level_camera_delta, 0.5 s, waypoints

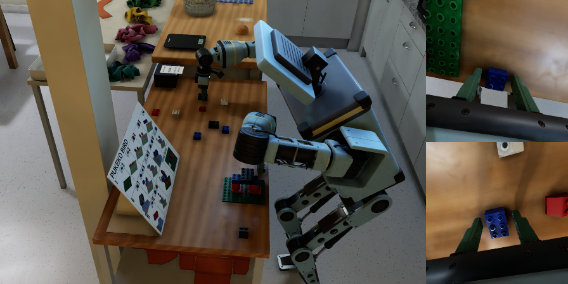R -26 1144 1808, 1 100 1, -9 1 -100, 52. L 208 1144 1287, 0 100 -1, 9 1 100, 52. Base. Camera 1164, 1 62 78, 100 -1 0

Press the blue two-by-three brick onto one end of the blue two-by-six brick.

R500502500500500500461 L500503500500500500463 B500500500
